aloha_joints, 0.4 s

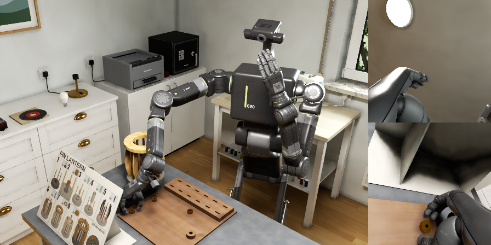R joints 83 36 -119 61 58 -56 98, 608 -393 870, 0 0 -100, 63 -78 0, 38, tips 15 21 124, 24 74 126, 6 73 125, -10 40 66, -21 39 60. L joints 28 -2 -18 136 -61 25 -167, 222 38 1453, -58 -62 53, -65 -4 -76, 96, tips 15 12 123, 21 -106 124, 4 -106 125, -13 -107 122, -28 -104 102. Torso joints 381. Base. Camera 1668 295 1885, -83 -35 -44, -39 92 0
[0.495, -0.038, -0.308, 2.370, -1.060, 0.438, -2.921, 1.00, 0.015, 0.012, 0.123, 0.021, -0.106, 0.124, 0.004, -0.106, 0.125, -0.013, -0.107, 0.122, -0.028, -0.104, 0.102, 1.453, 0.634, -2.076, 1.067, 1.007, -0.978, 1.719, 0.39, 0.015, 0.021, 0.124, 0.024, 0.074, 0.126, 0.006, 0.073, 0.125, -0.010, 0.040, 0.066, -0.021, 0.039, 0.060, 0.381, 0.000, 0.000, 0.000]

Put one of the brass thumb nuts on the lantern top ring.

[0.495, -0.037, -0.309, 2.371, -1.061, 0.437, -2.920, 1.00, 0.015, 0.012, 0.123, 0.021, -0.106, 0.124, 0.004, -0.106, 0.125, -0.013, -0.107, 0.122, -0.028, -0.104, 0.102, 1.437, 0.627, -2.074, 1.051, 1.001, -0.966, 1.724, 0.36, 0.015, 0.023, 0.124, 0.024, 0.070, 0.125, 0.006, 0.071, 0.125, -0.010, 0.040, 0.066, -0.021, 0.039, 0.060, 0.381, 0.000, 0.000, 0.000]
